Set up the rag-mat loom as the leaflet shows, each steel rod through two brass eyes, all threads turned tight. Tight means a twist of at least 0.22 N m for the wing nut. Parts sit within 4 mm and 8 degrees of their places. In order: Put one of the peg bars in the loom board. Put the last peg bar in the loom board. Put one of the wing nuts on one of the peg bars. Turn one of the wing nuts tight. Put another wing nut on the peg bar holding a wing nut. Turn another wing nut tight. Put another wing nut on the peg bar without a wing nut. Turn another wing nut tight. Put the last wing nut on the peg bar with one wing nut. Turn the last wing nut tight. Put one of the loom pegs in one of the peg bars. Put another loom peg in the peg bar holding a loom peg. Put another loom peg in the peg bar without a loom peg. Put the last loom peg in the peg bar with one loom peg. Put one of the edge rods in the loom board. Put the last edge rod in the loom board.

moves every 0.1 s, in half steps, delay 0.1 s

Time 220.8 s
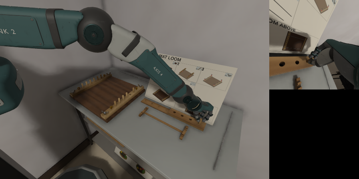C534 R577613354514599502597486517004t515535625i524552626m506556625e476508332

Rt501512496i498495498
hold
Ri499494498
hold
R500496500
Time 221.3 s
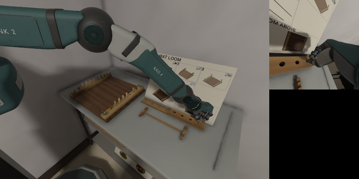C534 R577613354514599502597486517002t515537624i524553625m506556625e476508332

R500478500
R495458503
R473450518502496492500
R444458535504494484500
R419470550504490474500
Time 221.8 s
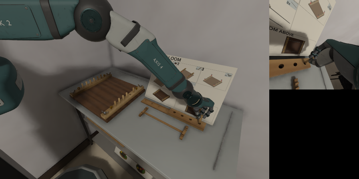C534 R573606356518598503597482519001t516537624i524552625m506556625e476494334

R407482557506488468500
R400490562509486465500
R398494563511486466500
R398498563511484466500
R399500565510484468500
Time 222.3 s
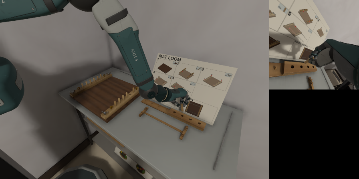C534 R553601369542590512586457526001t516537624i524552625m506556625e473485341

R403502566507482481500
R405504567500482498500
R407500567494482517500
R407500567489482528500
R409498568486480532500
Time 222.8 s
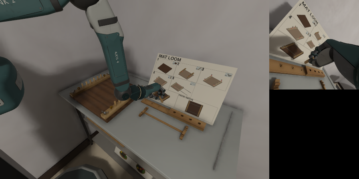C534 R528601385547585522577448537001t516537624i524552625m506556625e468484353

R409500568482480531500
R408498570482478531500
R413498567483480529500
R429498554483484525500
R449500541487488519500
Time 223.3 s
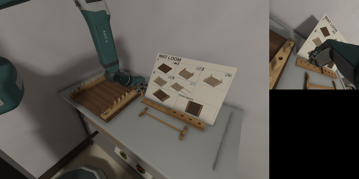C534 R504601401521597514579475556001t516537624i524552625m506556625e457471363

R471500524491492512500
hold
hold
hold
hold
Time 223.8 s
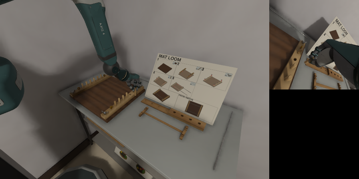C534 R497601406511599508577486562001t516537624i524552625m506556625e453467366

hold
hold
R501500502
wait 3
R480500514502496500500
R460502527502492500500
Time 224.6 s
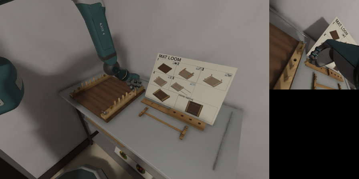C534 R497601407511599508577486562001t516537624i524552625m506556625e453467367

R457508531500490500500i499496499m499493497
R465512526500490500500
R480510516
hold
hold
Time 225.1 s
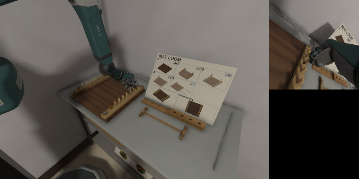C534 R488602412510599510572486567001t516538624i524551625m506556625e450469371

hold
hold
R500504502
R498510501
R498512500
R500510500
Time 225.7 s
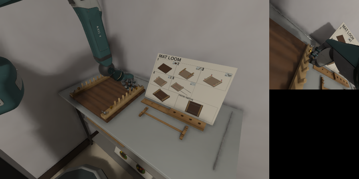C534 R488604413510599510572486568001t516538624i524551625m506556625e450470372

R502510500
R500512500
R500512500
R500510500
R500510500
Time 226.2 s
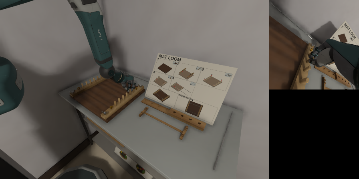C534 R488607413510599510572486568001t516538624i524551625m506556625e451472372

R500510500
hold
hold
hold
hold
Rt500507498i499497499m500495498
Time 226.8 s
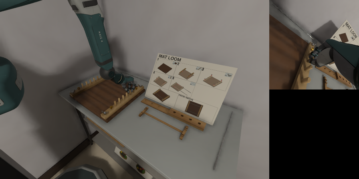C534 R488608413510599510572486568001t516538624i524551625m506556625e451474373

Rt500502499i500499499m500498499
Rt500499500i500501500m500501500
Rt500497500i500504500m500503500
Rt500496500i500505500m500504500
Rm500503500
